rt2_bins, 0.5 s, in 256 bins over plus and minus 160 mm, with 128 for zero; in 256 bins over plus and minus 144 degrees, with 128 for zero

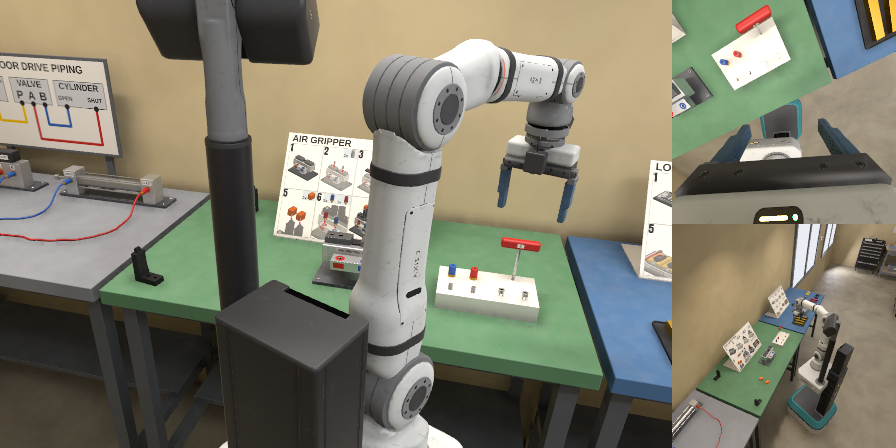R 440 -64 305, 0 0 -100, 1 -100 0, 96. Base. Camera -468 -286 678, 73 53 -43, 59 -80 2

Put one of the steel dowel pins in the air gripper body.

0 156 165 58 128 128 136 188 128 128 128
